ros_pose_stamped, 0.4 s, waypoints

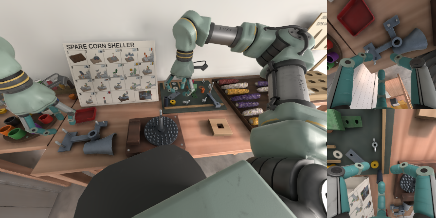R 447 -253 108, -4 2 -100, -69 72 4, 49, tips 0 -38 141, 26 15 133, -26 15 133. L 432 212 123, 0 0 -100, -21 -98 0, 46, tips 0 32 147, 27 -16 147, -27 -15 147. Base. Head -22 47. Camera 99 -30 428, 63 -25 -73, -37 -93 0
right_pose: {position: {x: 0.4473, y: -0.2528, z: 0.1075}, orientation: {x: 0.373, y: -0.928, z: -0.015, w: 0.015}}
right_gripper: {position: 0.0494}
right_thumb: {thumb_x: 0.0000, thumb_y: -0.0385, thumb_z: 0.1409}
right_index: {index_x: 0.0258, index_y: 0.0152, index_z: 0.1331}
right_middle: {middle_x: -0.0257, middle_y: 0.0150, middle_z: 0.1333}
left_pose: {position: {x: 0.4317, y: 0.2120, z: 0.1225}, orientation: {x: -0.994, y: 0.108, z: -0.002, w: 0.000}}
left_gripper: {position: 0.0464}
left_thumb: {thumb_x: 0.0000, thumb_y: 0.0315, thumb_z: 0.1468}
left_index: {index_x: 0.0269, index_y: -0.0155, index_z: 0.1465}
left_middle: {middle_x: -0.0267, middle_y: -0.0155, middle_z: 0.1466}
base: {forward: 0.0000, left: 0.0000, turn_left: 0.000}
head: {pan: -0.384, tilt: 0.821}

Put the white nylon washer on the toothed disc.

right_pose: {position: {x: 0.5169, y: -0.2899, z: 0.1070}, orientation: {x: 0.511, y: -0.859, z: -0.006, w: 0.006}}
right_gripper: {position: 0.0321}
right_thumb: {thumb_x: 0.0000, thumb_y: -0.0318, thumb_z: 0.1370}
right_index: {index_x: 0.0200, index_y: 0.0112, index_z: 0.1303}
right_middle: {middle_x: -0.0198, middle_y: 0.0110, middle_z: 0.1302}
left_pose: {position: {x: 0.4317, y: 0.2127, z: 0.1224}, orientation: {x: -0.994, y: 0.106, z: -0.002, w: 0.001}}
left_gripper: {position: 0.0471}
left_thumb: {thumb_x: 0.0000, thumb_y: 0.0311, thumb_z: 0.1471}
left_index: {index_x: 0.0277, index_y: -0.0160, index_z: 0.1467}
left_middle: {middle_x: -0.0270, middle_y: -0.0157, middle_z: 0.1467}
base: {forward: -0.0001, left: 0.0003, turn_left: 0.000}
